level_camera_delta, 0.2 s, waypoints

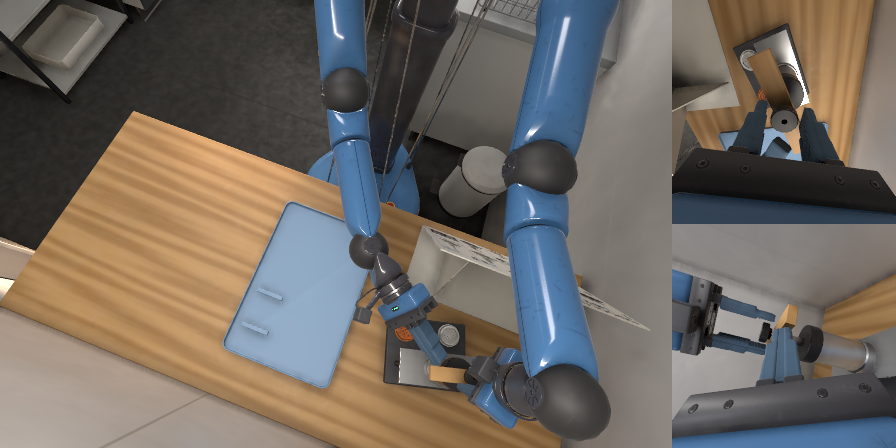R 219 643 -25, 54 7 -84, -45 87 -21, 0. L 274 621 -61, 0 100 0, -62 0 -78, 40. Base. Camera 1761, 6 95 32, 100 -6 0

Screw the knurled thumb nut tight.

R500500500500500500500 L500499500500443500500 B500500500
